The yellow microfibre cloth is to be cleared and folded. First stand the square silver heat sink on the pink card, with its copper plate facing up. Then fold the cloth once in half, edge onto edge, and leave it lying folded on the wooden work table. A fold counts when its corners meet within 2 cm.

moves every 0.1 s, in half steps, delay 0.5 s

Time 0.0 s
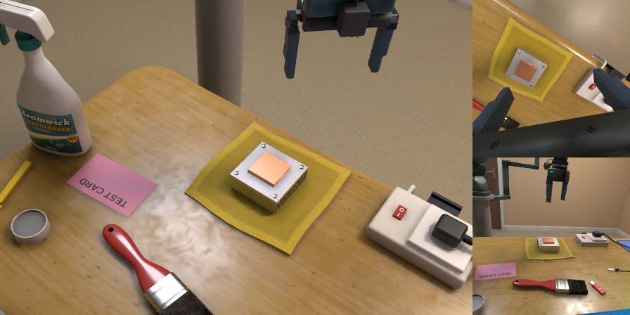C550 R536621393500600500599500513110

hold
R494506498500506500500
R490518494500514500500
R479532490500524500500
R473540485500532500500
R466546484500536500500
R467550483500538500500
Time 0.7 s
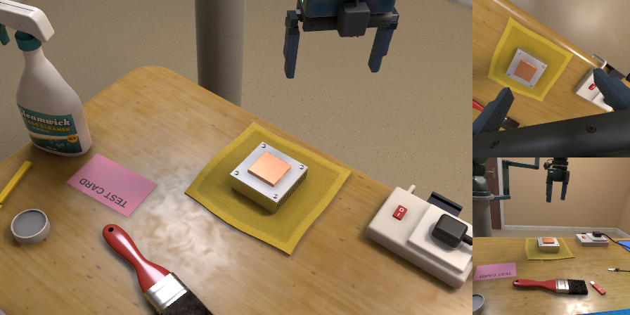C550 R536621393500600500599500513110

R466552484500540500500
R467552483500540500500
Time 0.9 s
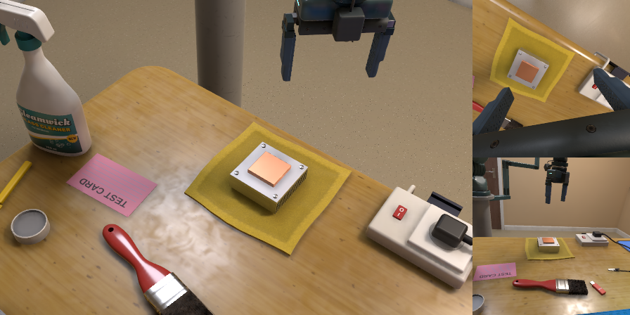C550 R534624391500600500600500505110

R465550483500540500500
R466550481500540500500
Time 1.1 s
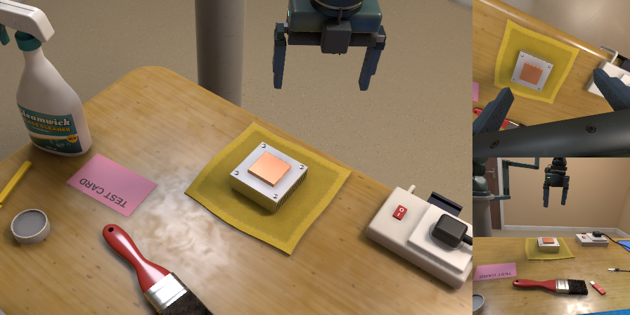C550 R531628390500600500600500493110

R466548481500540500500
R469548484500536500500
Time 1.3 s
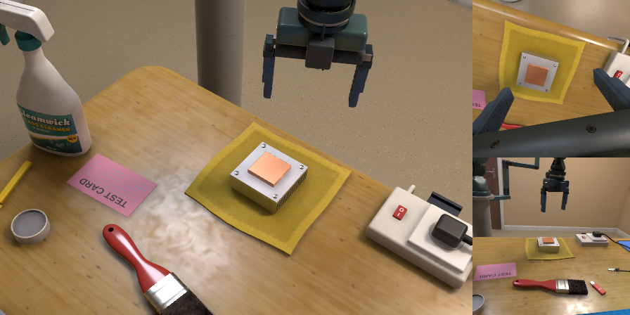C550 R528633388500600500598500480110

R472540487499530502500
R479530490499524502500
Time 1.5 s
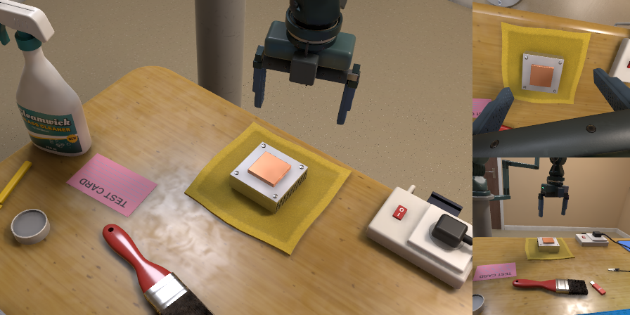C550 R525638387500600500594500467110

R488518492500516500500
hold
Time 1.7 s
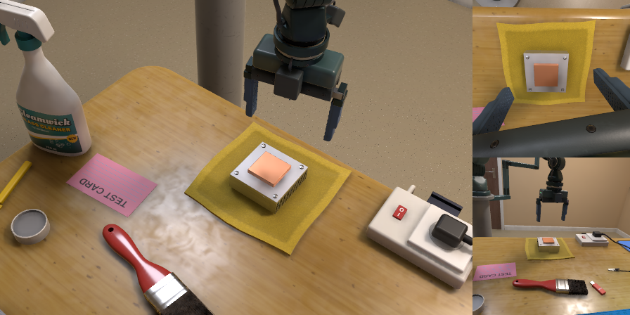C550 R521643385500600500589500454110

hold
hold
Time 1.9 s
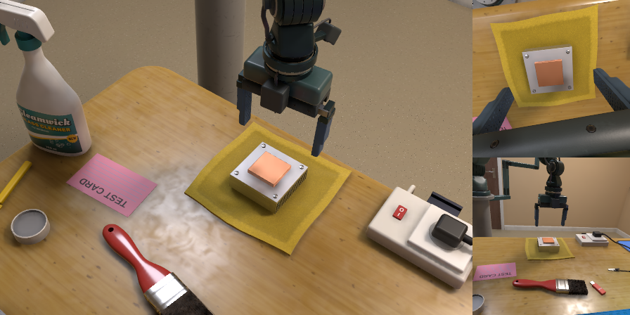C550 R519647384500600500583500445110

R500518500
R500538500
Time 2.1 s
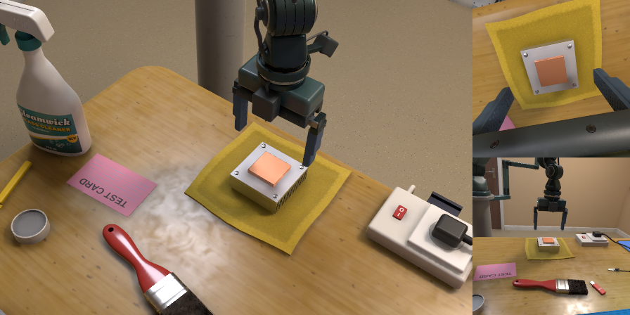C550 R517649383500600500580500440110

R500560500
R500566497
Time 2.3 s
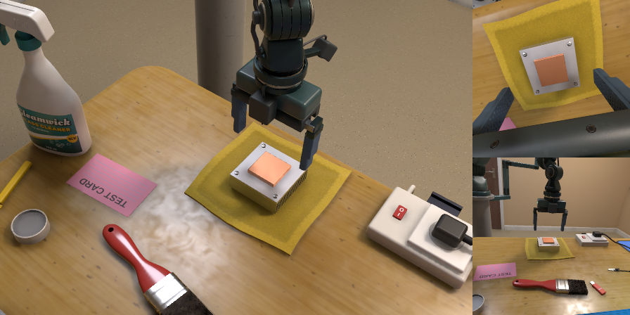C550 R517649383500600500579500439110

R498564499
R500552500
R500540500
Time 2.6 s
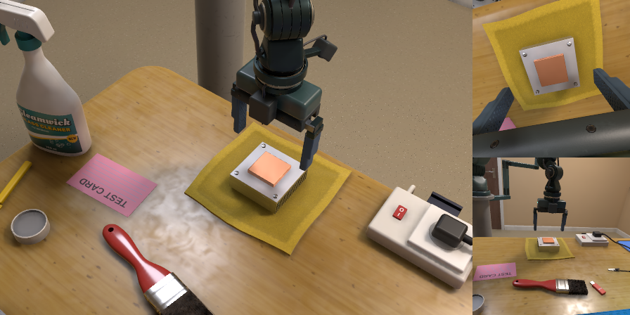C550 R517651383500600500579500439110

R500532500
R500520500
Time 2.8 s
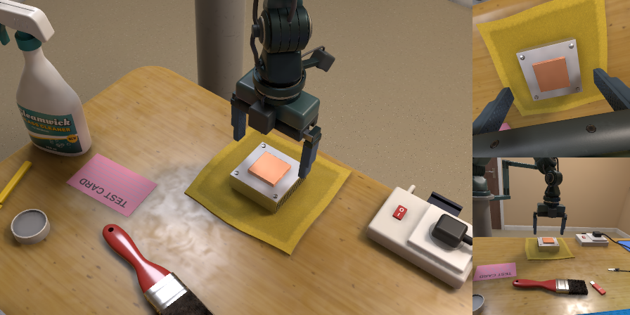C550 R517657383500600500579500439110

hold
hold
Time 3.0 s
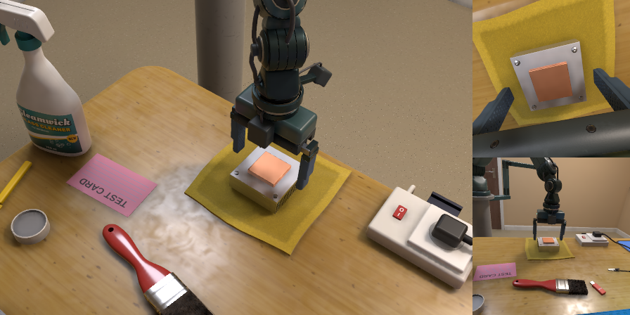C550 R517663382500600500579500439110

R500500500500500500472
hold
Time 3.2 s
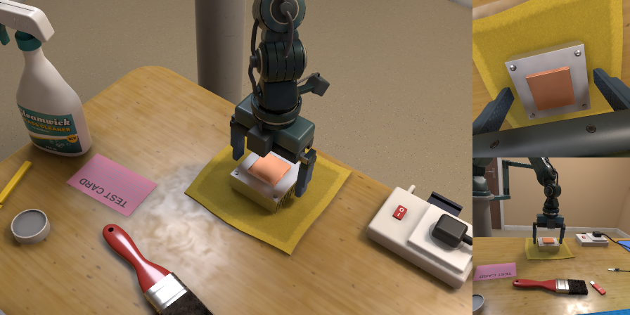C550 R517667382500600500579500439110

hold
hold
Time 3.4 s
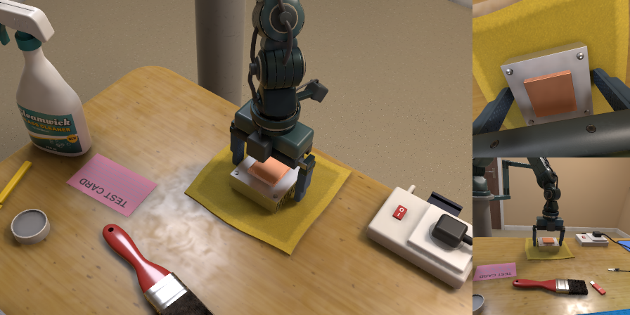C550 R517669382500600500579500439110

hold
hold
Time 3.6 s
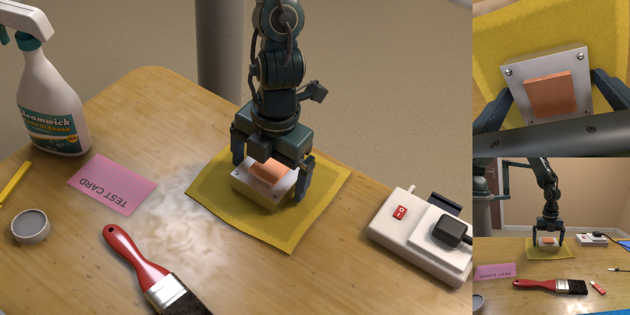C550 R517669382500600500579500439110

hold
R500500500500500500490
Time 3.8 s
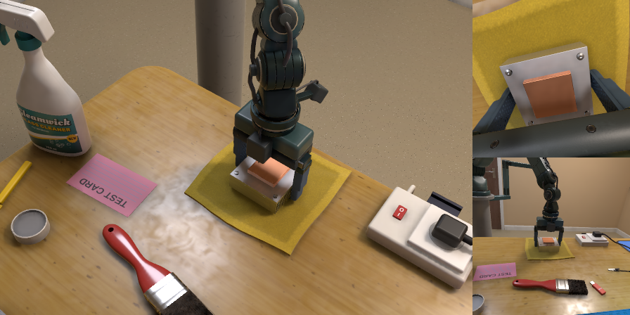C550 R517669382500600500579500439090

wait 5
R499472502
R494446500
R469426497499498502500
R436428495500496500500
R405454495500496500500
R385484494500496500500
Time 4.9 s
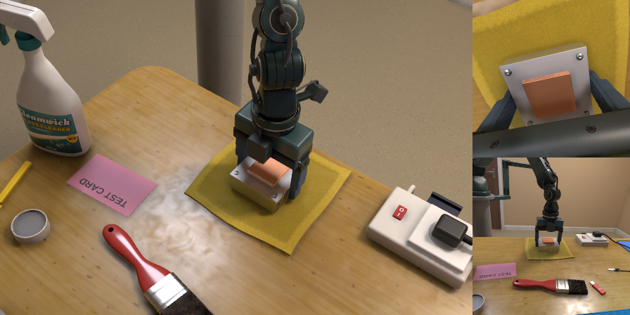C550 R517669382500600500579500439090

R378508496500494500500
R376512494500494500500
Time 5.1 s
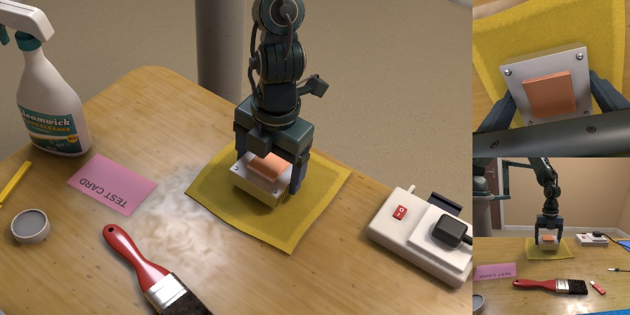C550 R516663383500600500580500439090

R376512494500494500500
R375510493500494500500
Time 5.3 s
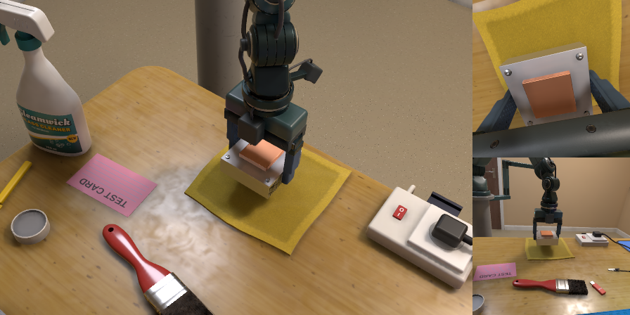C550 R511658382500600500580500440090

R376512494499494502500
R386510495499494502500
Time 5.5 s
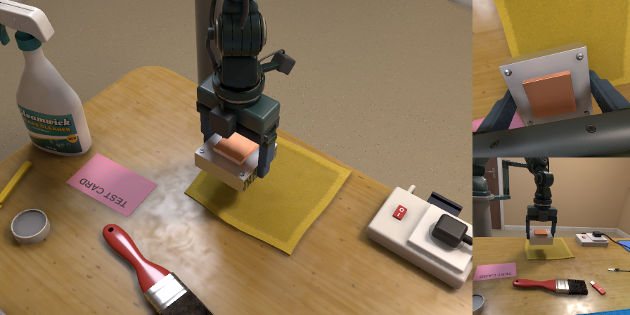C550 R497656381500600500581500442090

R406508496
R432504497500496500500
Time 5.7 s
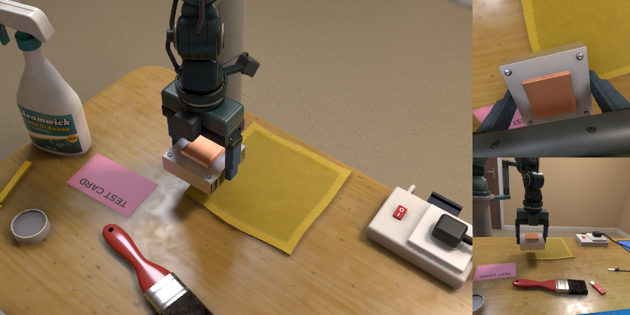C550 R486657381500600500583500444090

R464502499
hold
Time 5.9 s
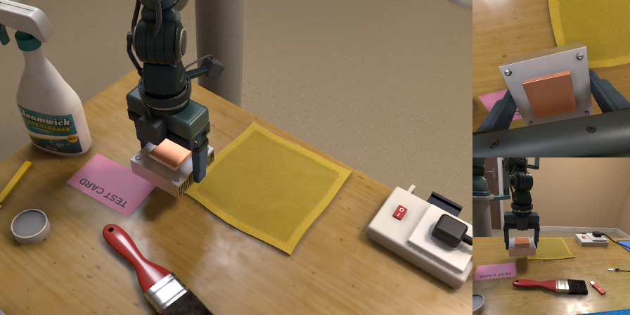C550 R474659380501600500584500445090

hold
hold
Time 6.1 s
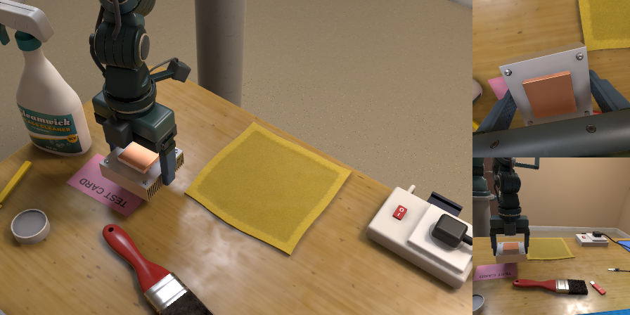C550 R463660380500600500585500447090

hold
hold
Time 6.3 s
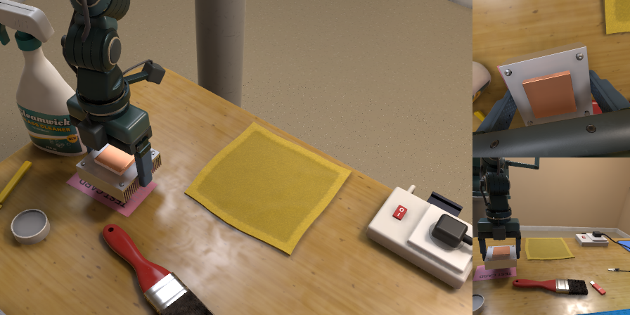C550 R457660380500600500585500448090

R500518500
R500538500
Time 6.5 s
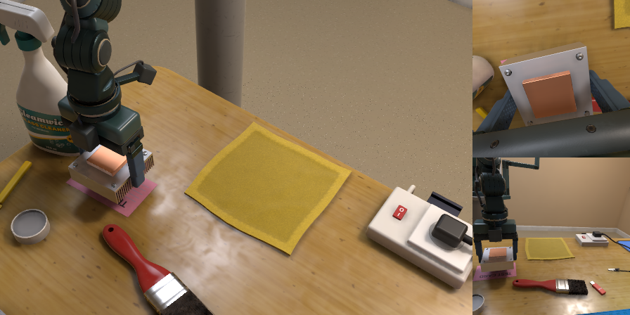C550 R456661380500600500586500448090

R502546501
R500540500500500500520
R501522498
R500508500
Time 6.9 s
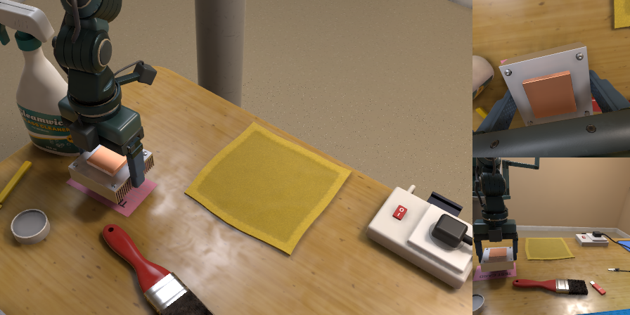C550 R456661380500600500586500448090

hold
hold
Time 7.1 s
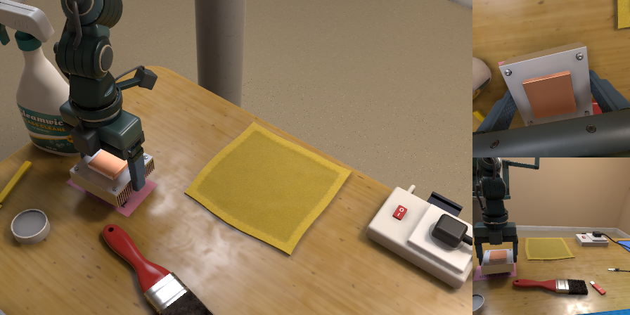C550 R456666380500600500586500448090

hold
hold
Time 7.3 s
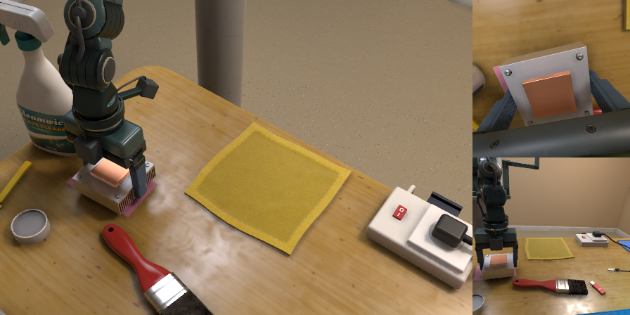C550 R456668380500600500586500448090

hold
R500476500
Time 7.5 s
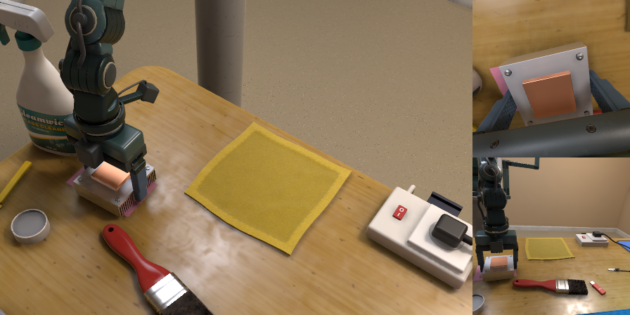C550 R456669380500600500586500448107

R504450501500500500488
R523432509498502499500
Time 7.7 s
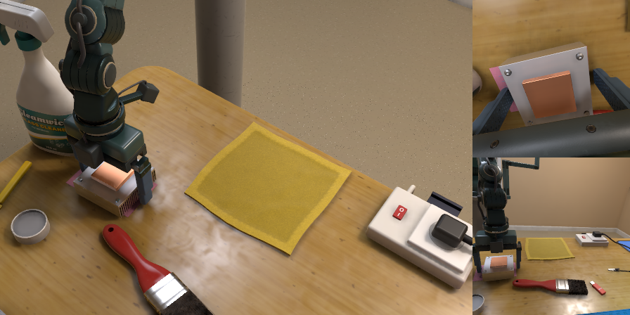C550 R456669380500600500586500448110

R550438522500502497467
R579460533498504496500
R599486537497504495469
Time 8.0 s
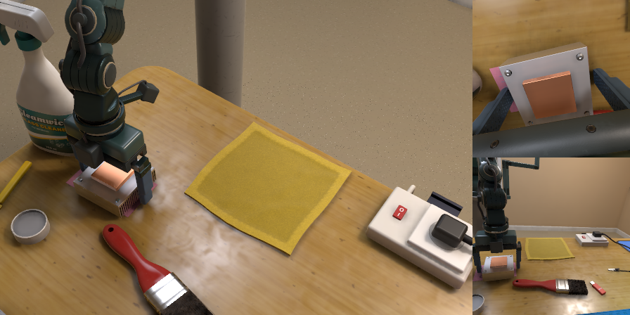C550 R456669380500600500586500448110

R610506544495506493500
R611516545495506493474
